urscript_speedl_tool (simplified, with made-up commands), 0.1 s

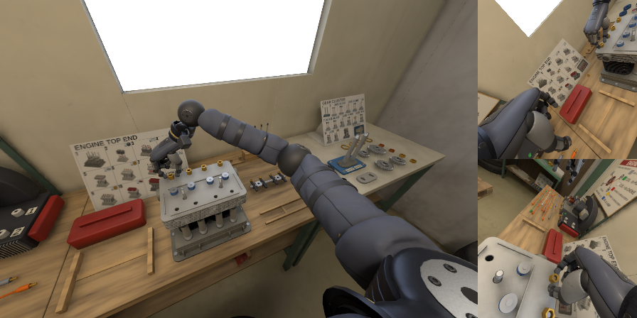R -225 370 378, 1 100 0, -98 1 -20, 11, tips 15 28 124, 16 65 125, 6 44 74, -10 40 66, -21 39 59. L -506 272 154, 0 100 -1, -3 -1 -100, 43, tips 15 -7 125, 15 -87 126, 6 -43 74, -10 -40 66, -22 -39 60. Base. Head -23 39. Camera 622, 0 63 78, 100 0 0

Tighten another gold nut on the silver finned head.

right: speedl(in_tool([0.005, -0.001, -0.002, -0.03, -0.04, 0.66]), a=5)
right: rq_move(216)
right: set_thumb([0.003, -0.012, 0.003])
right: set_index([0.000, 0.000, 0.000])
right: set_middle([0.000, 0.000, 0.000])
right: set_ring([0.000, 0.000, 0.000])
right: set_little([0.000, 0.000, 0.000])
left: speedl(in_tool([0.000, 0.000, 0.000, 0.00, 0.00, 0.00]), a=5)
left: rq_move(142)
left: set_thumb([0.000, 0.000, 0.000])
left: set_index([0.000, 0.000, 0.000])
left: set_middle([0.000, 0.000, 0.000])
left: set_ring([0.000, 0.000, 0.000])
left: set_little([0.000, 0.000, 0.000])
set_base([0.000, 0.000, 0.00])
set_head([0.00, 0.00])
